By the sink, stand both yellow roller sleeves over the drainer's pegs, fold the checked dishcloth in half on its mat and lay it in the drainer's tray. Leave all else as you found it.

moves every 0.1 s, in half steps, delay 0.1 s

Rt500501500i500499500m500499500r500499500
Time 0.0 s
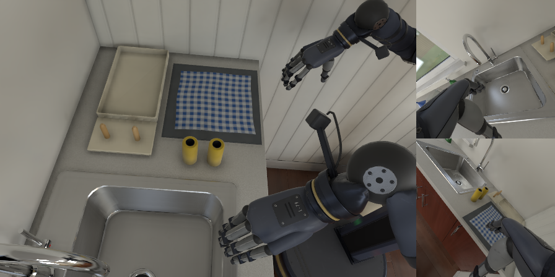C558 R583646391500600500404500472096t515488623i521606624m504606625r487607622l472604602e673634421 L530619279500600500596500528096t515512623i521394624m504394625r487393622l472396602e603585222

R490508488499498504500t500509501i500491501m500491500r500491500l500493504
R474520468496496511500t500511501i500487501m500488500r500488500l500491505
R462530448495494519500t500515501i500486501m500488500r500488500l501491504
R455536433494492523500t500513500i500488500m500488500r500488500l501490504
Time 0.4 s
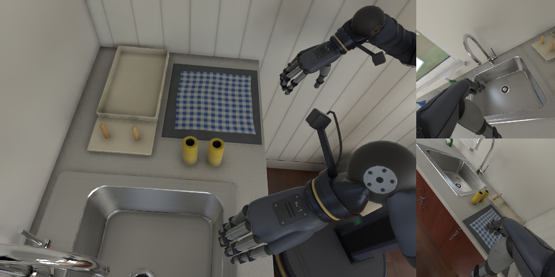C558 R580648388496600499404496471087t515496624i521597625m504599625r487599622l472599605e672636420 L530619279500600500596500528096t515512623i521394624m504394625r487393622l472396602e603585222

R455536433494492523500t500513500i500489500m500488500r500488500l500492503
R459532442496494521500t500512500i500490500m500488500r500488500l500490502
R473522460497496515500t500505500i500495500m500490500r500494500l500494500
Rt500503500i500495500m500495500r500495500
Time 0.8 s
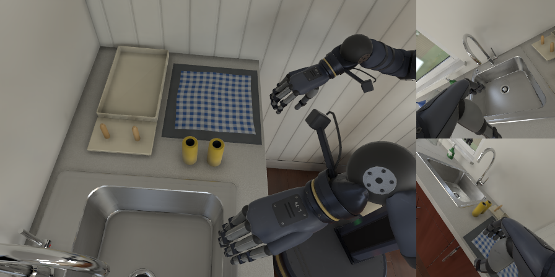C558 R569656373480598494408479466054t515513624i521581626m504582625r488582622l473585610e670643412 L530619279500600500596500528096t515512623i521394624m504394625r487393622l472396602e603585222

Rt500503500m500497500r500496500l500497500
Rt500508499i500495499r500497500l500496500
R500500500t500502500i500499500
Rt500508499i500495499m500497499 B502500496
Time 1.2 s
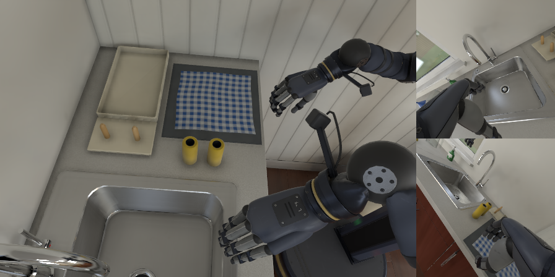C558 R569656372478597493409477466046t515516624i521577625m504578625r488578622l472582609e670645411 L530619279500600500596500528096t515512623i521394624m504394625r487393622l472396602e603585222

Rt500498500i500501500m500499500 B509500487
B518500473
R496502501 B526499460
Rm500501500 L491504504 B534498448
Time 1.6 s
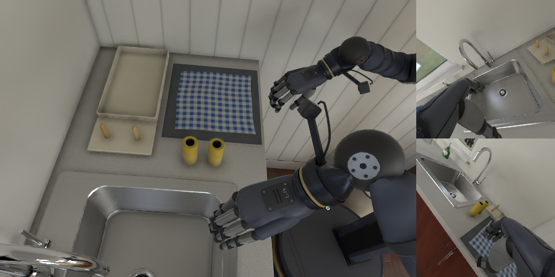C558 R568656375477597494408477469043t515519624i521576625m504577625r488578622l473580609e670645410 L527619284499600500597501524096t515512623i521394624m504394625r487393622l472396602e596585224

R496502503 B540498440
B545497434
R500500502 L500500502 B548497428
B550497426
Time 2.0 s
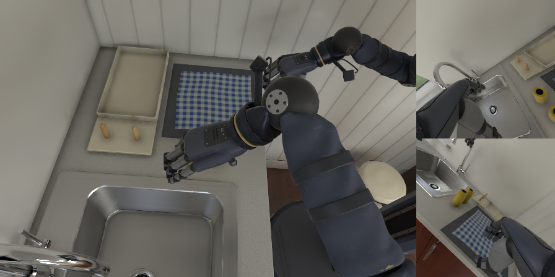C558 R564656391477597498404477486045t515517624i521577625m504578625r488578622l473580609e671645407 L507619309500600500600500507096t515512623i521394624m504394625r487393622l472396602e565585238

B549497426
B548497428
B545497433
B540497440
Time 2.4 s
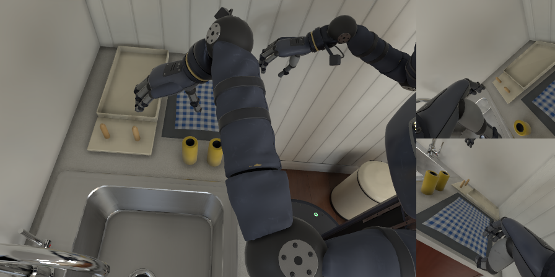C558 R563656411478597503403477508045t515517624i521577625m504578625r488578622l473580609e672645403 L489619344500600500599500484096t515512623i521394624m504394625r487393622l472396602e530585262

B534498450
L504498497 B526499462
R502498498 B518499474
L503498493 B509499486
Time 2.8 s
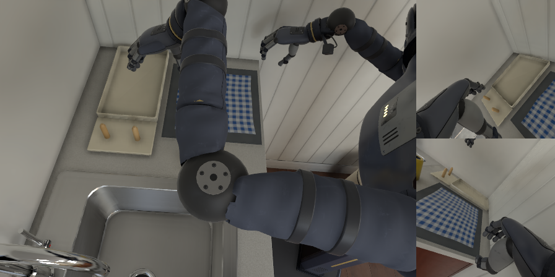C558 R566657427478597507406477524045t515517624i521577625m504578625r488578622l473580609e671644400 L481620373500600500595500468096t515512623i521394624m504394625r487393622l472396602e509585283

R501498496 L503496493
hold
hold
L500500500
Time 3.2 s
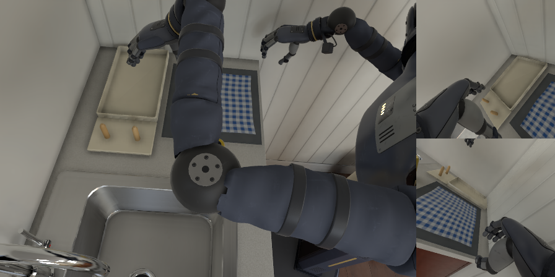C558 R566656428478597507406477525045t515517624i521577625m504578625r488578622l473580609e671645400 L481619374500600500594500467096t515512623i521394624m504394625r487393622l472396602e506585286

hold
hold
hold
hold
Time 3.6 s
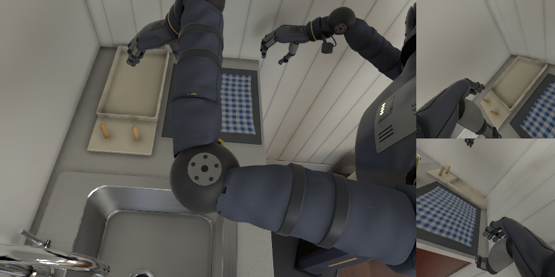C558 R566657428478597507406477525045t515517624i521577625m504578625r488578622l473580609e671645400 L481619375500600500594500467096t515512623i521394624m504394625r487393622l472396602e507585286

R473494499499498496500 L513518481506504497500t500495501i500504501m500505500r500505500l500503502 B500500500
R441490498499494492500 L522540464513506494500t500489501i500512501m500512500r500512500l500509505
R414486499496492489500 L527558446519508491500t500492501i500512501m500512500r500512500
R402484497496492487500 L533566437523512490500t500494500i500505500m500505500r500505500l500503502
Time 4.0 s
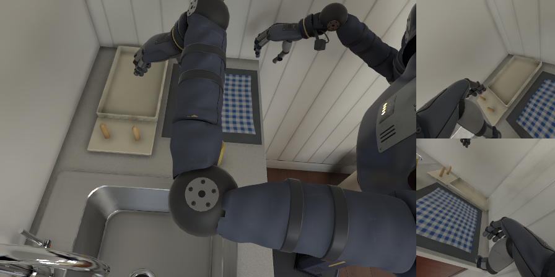C558 R558655427482598506404481523045t515517624i521577625m504578625r488578622l473580609e664646407 L485625370503600506593500464087t515504624i521403626m504402625r488401622l472401605e506590280

R398480498498492486500e369498576 L539568432524512488500t500499500i500499500r500504500l501503501
R400478498498492488500 L541568434524512488500t500490501i500504500m500502500r500502500
R400480498496492489500 L543568435524512488500t500497500i500502500
R402482497496492489500 L541568436522512488500t500490501i500504501m500503500e537544392
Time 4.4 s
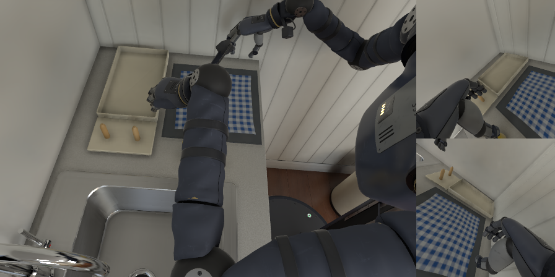C558 R536651427492600502402492517045t515517624i521577625m504578625r488578622l473580609e636646424 L493640356512596523589499455077t515498625i521408626m504406625r488407622l473408608e508604256

R412482497498492490500 L533560445519510491500t500502500i500499500m500501500l499497499e538532408
R431486498499494492500 L525548457515508493500e534522429
R461492499 L516526475509504494500t500505499
L507508493504502497500
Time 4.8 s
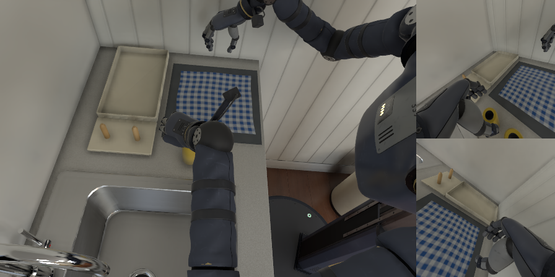C558 R520649427500600501401500513045t515517624i521577625m504578625r488578622l473580609e612642429 L500650346519592534586500450074t515496625i521408626m504407625r488407622l473407608e516611236

hold
R502500502
L500502500t500496500i500503500m500504500r500504500l500504501
L496520499t500487500i500511500m500512500r500512500l500512502
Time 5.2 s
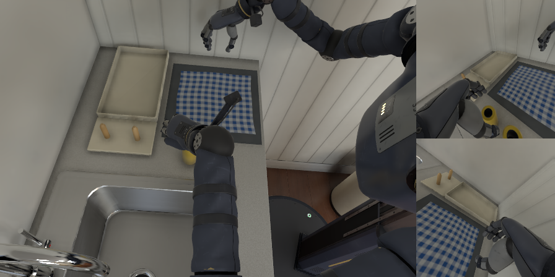C558 R519648427500600500401500513045t515517624i521577625m504578625r488578622l473580609e611642428 L501651346521591535586500449077t515499624i521408626m504407625r488407622l472406608e517612235

L496538499i500511500m500512500r500512500l500512501
L498544498t500488500i500511500m500512500r500512500l500510500
L500544500t500490500i500511500m500511500r500511500l500508499
L500544500t500492500i500505500m500505500r500505500l500504500
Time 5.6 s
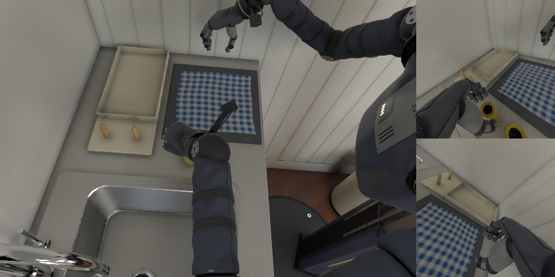C558 R519648426500600500401499513045t515517624i521577625m504578625r488578622l473580609e611642428 L500659345521591535586500449050t515485624i521420626m504422625r488421622l473420609e518615235

L500540500t500498500i500506500m500505500r500505500l500504500
L502524500t500498499i500504499m500502499r500506500l500505500
Lt501485497i500511498m500506499l500505500
Lt502472492i499515496m500507498
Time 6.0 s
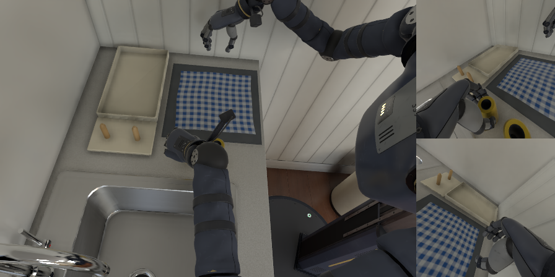C558 R519648426500600500401499513045t515517624i521577625m504578625r488578622l473580609e611642428 L500666345521591535586500449040t515481624i521427625m504427625r488429622l472427609e520618235

Lt502470492i499515497m500507498
Lt502473493i499516497m500509498r500503500l500503500
Lt502477494i500515497
Lt501482495i500513497m501507498r500502500
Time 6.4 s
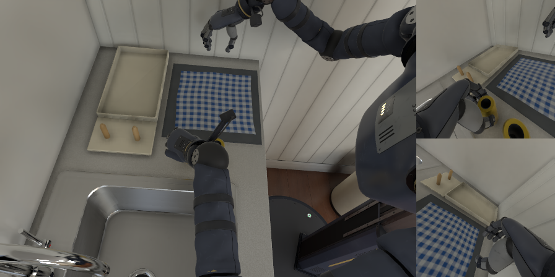C558 R519648426499600500401499513045t515517624i521577625m504578625r488578622l473580609e611642428 L500666345521591535586500449037t515478624i521427626m504427625r488432622l472430609e520619235

L498496500t501488498i500510498m501506499
L498468500t500492499i500508499m500504499
L498434500t500494499i500506499e484466499
L494410501500498500500t500495499i499504499m500503499e478454502
